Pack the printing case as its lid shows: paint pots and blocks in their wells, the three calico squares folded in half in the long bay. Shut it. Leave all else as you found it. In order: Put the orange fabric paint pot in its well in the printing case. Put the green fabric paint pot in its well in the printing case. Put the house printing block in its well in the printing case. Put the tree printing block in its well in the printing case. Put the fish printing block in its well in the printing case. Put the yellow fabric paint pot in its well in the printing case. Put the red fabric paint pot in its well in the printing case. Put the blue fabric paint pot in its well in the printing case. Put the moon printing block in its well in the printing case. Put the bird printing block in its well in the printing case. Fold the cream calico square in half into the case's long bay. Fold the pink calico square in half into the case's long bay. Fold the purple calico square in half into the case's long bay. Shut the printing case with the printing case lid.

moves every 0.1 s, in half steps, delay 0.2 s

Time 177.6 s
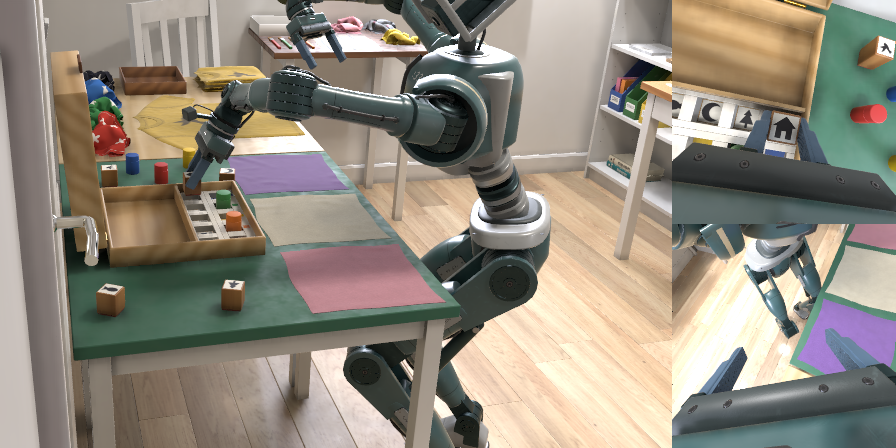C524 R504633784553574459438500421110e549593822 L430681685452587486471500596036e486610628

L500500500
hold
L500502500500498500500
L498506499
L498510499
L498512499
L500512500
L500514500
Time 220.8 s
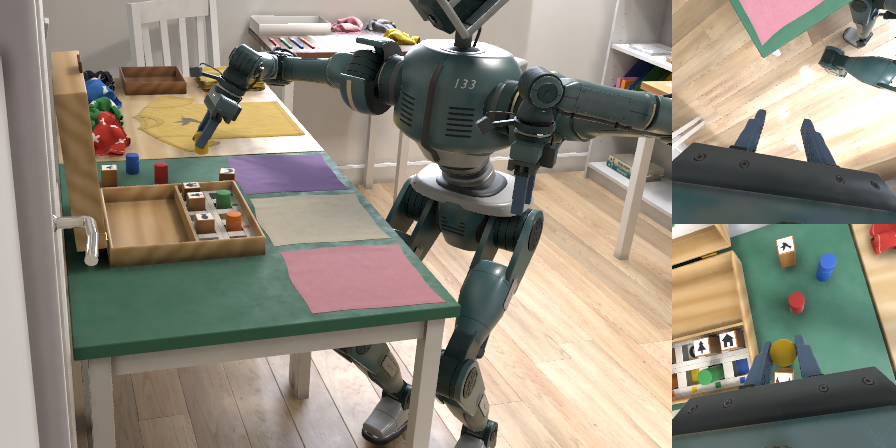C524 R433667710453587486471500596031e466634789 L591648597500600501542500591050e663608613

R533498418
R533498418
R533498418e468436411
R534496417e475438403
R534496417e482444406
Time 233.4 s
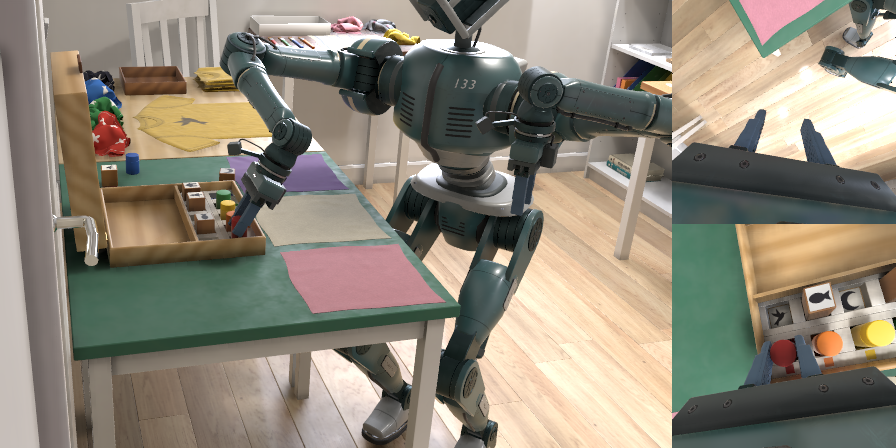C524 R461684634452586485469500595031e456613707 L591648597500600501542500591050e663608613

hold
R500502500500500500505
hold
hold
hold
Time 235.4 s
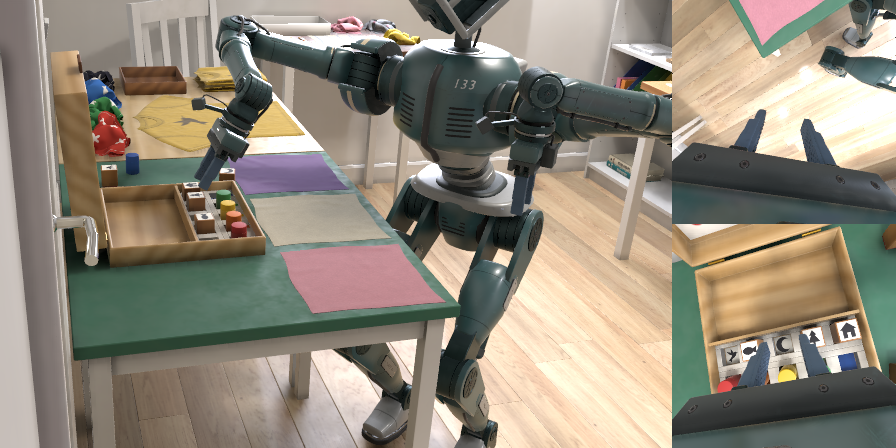C524 R437670665453587485470500595042e450611746 L591648597500600501542499591050e663608613

R445502571
R445500571
R444500573502500501503
R445500571
R444500573
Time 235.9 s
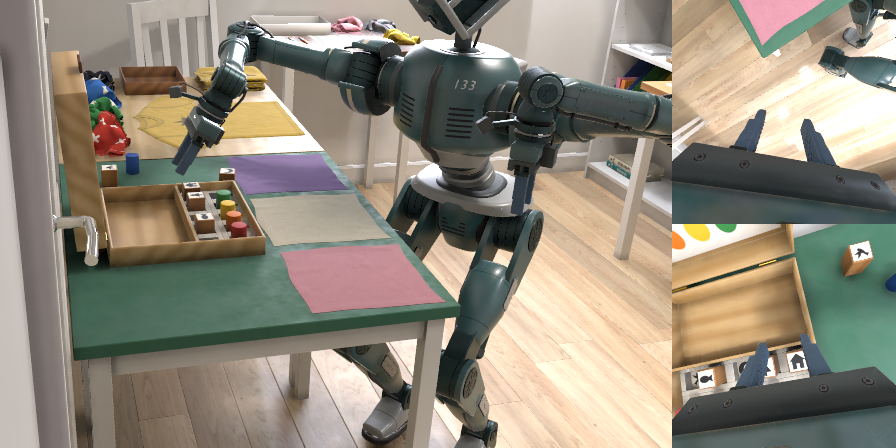C524 R422670684452587485470500596048e453620768 L591648597500600501542500591050e663608613

R445500571
R445500571500502500503
R445502571
R445502571
R447500572500500500500
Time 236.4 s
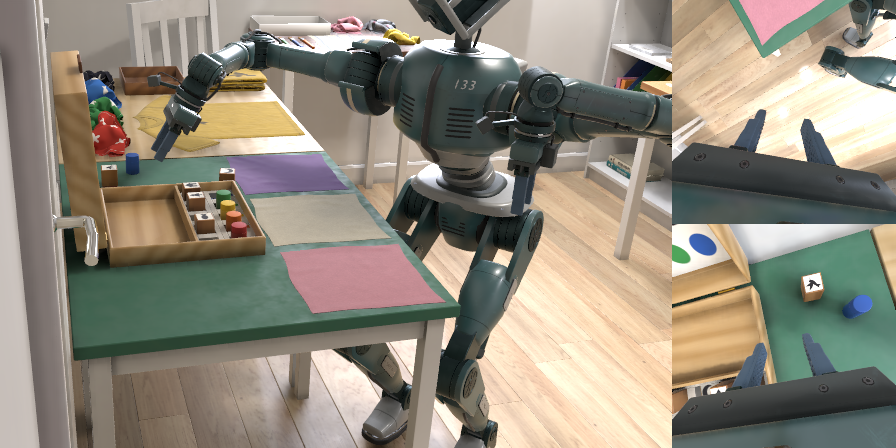C524 R407670704452587485471500596051e460628782 L591648597500600501542499591050e663608613

R446500574500500500503
R447502572e521524523
R448504568
R455514556
R467526543
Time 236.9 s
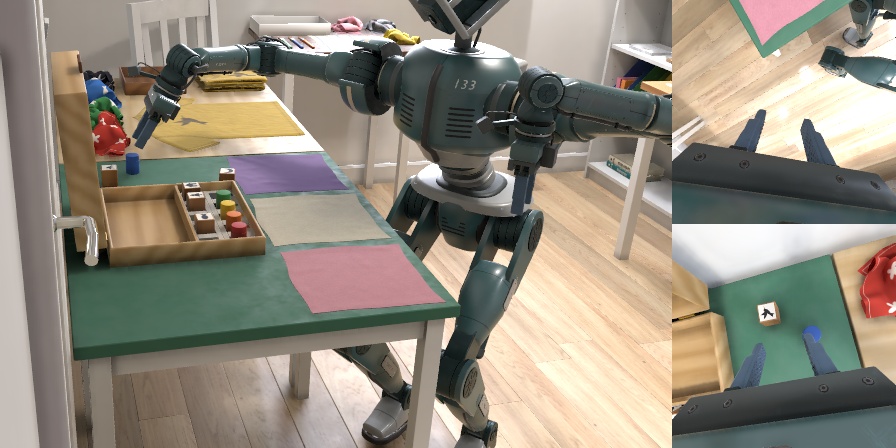C524 R392671723453587485471500596054e466633789 L591648597500600501542500591050e663608613

R481528527
R494524511
R498514499
hold
R500500500
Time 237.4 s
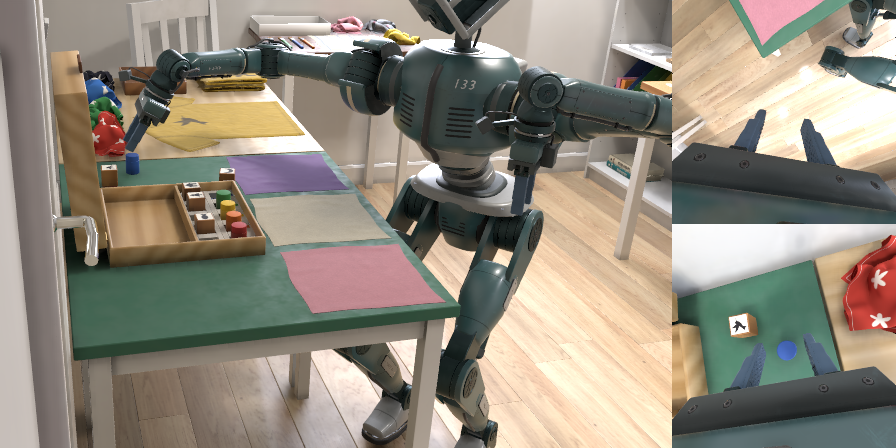C524 R388677730452587486471500596054e467634791 L591648597500600501542499591050e663608613

hold
R500502500
R501510498
R500520500
R500536500
R500546500
R499540502
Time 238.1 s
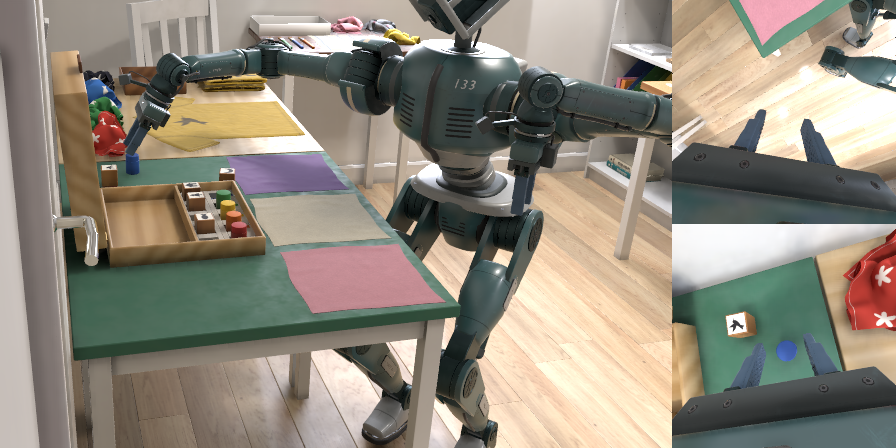C524 R388680730452587486471500596054e467634791 L591648597500600501542500591050e663608613

R499526502
R500514500
hold
hold
R500500500500502500497
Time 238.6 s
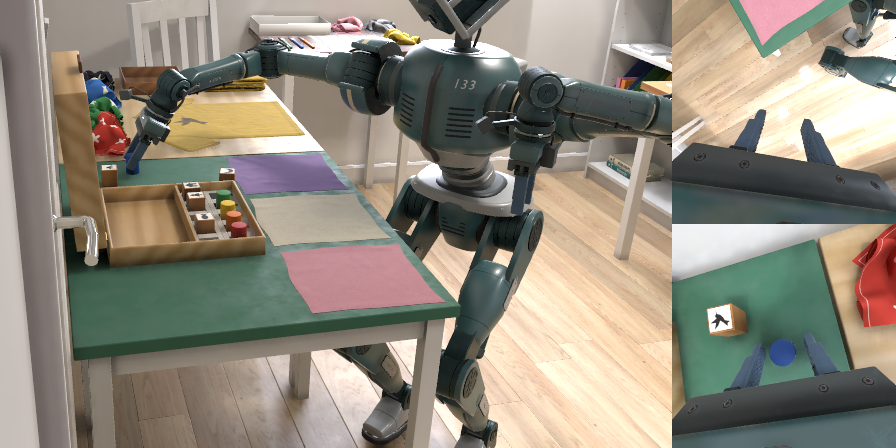C524 R388688730452587486471500596054e467633791 L591648597500600501542500591050e663608613

hold
R500500500500500500500
R500500500500500500497
hold
R500500500500500500497
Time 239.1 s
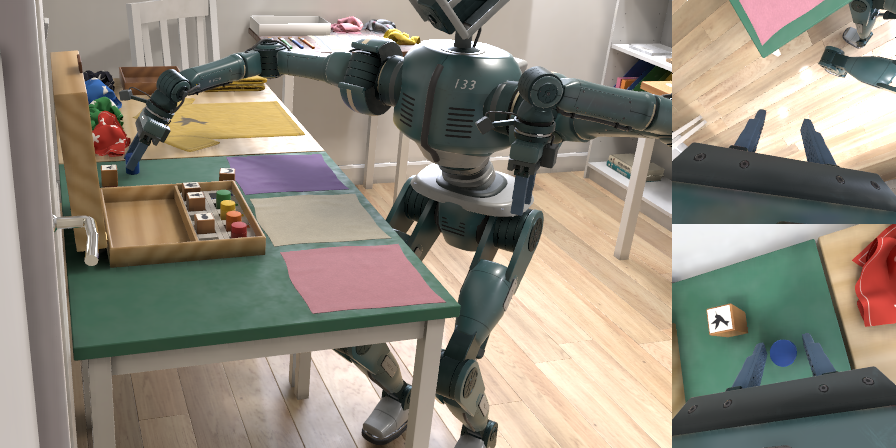C524 R388688730452587486472500596048e467633791 L591648597500600501542500591050e663608613

hold
R500500500500500500497
hold
R500500500500500500497
hold
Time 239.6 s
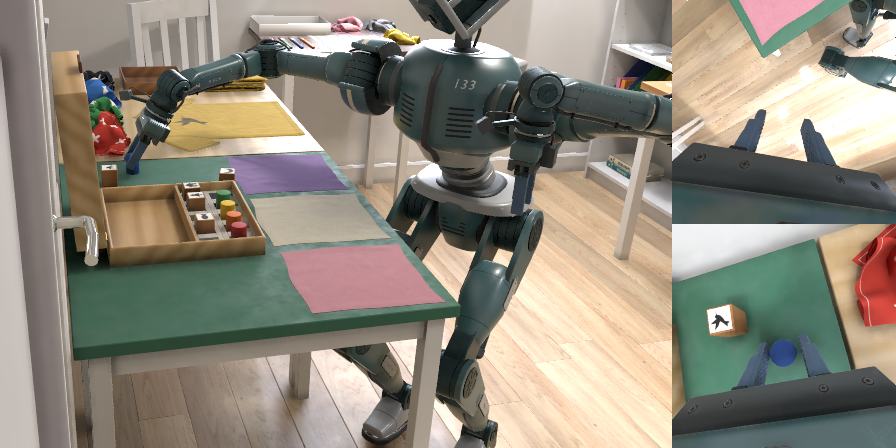C524 R388688730452587486472500596042e467633791 L591648597500600501542500591050e663608613

R500500500500500500497
hold
R500500500500500500497
hold
R500500500500500500497
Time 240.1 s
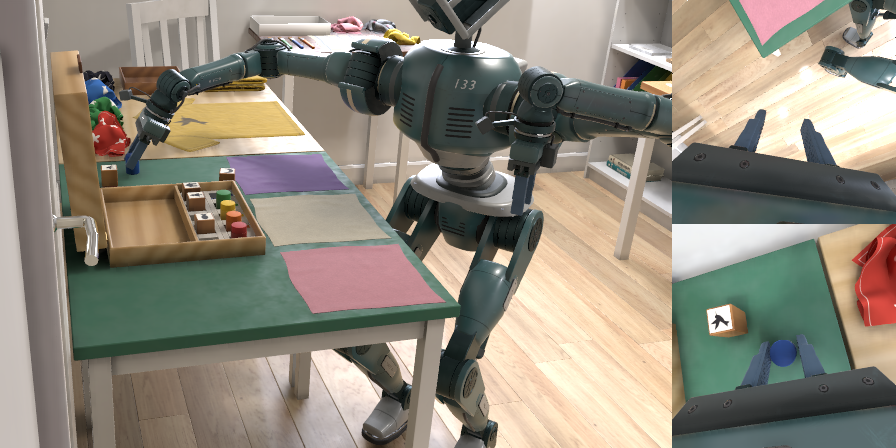C524 R388688730452587486472500596033e467633791 L591648597500600501542500591050e663608613

hold
R500500500500500500497
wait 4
R499486502500498500500
R499470502e505508504
R500444500e502508501
